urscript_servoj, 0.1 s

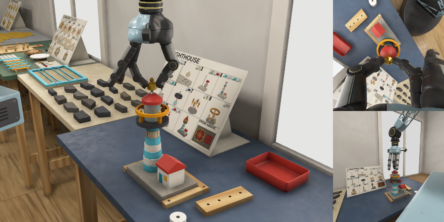R joints 93 30 71 126 -38 49 -115, 464 -275 294, 1 1 -100, -46 89 0, 19, tips 0 -23 175, 30 106 172, 0 20 178, -30 95 177. Torso joints 569. Camera -281 -840 576, 76 53 -37, 57 -82 0
servoj([1.6210, 0.5254, 1.2361, 2.2073, -0.6631, 0.8603, -2.0070])
rq_move(223)
set_thumb([0.000, -0.023, 0.175])
set_index([0.030, 0.106, 0.172])
set_middle([0.000, 0.020, 0.178])
set_ring([-0.030, 0.095, 0.177])
set_torso([0.569])

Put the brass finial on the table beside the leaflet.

servoj([1.6361, 0.5153, 1.2560, 2.2002, -0.6449, 0.8746, -2.0184])
rq_move(248)
set_thumb([0.000, -0.005, 0.168])
set_index([0.030, 0.108, 0.171])
set_middle([0.000, -0.009, 0.164])
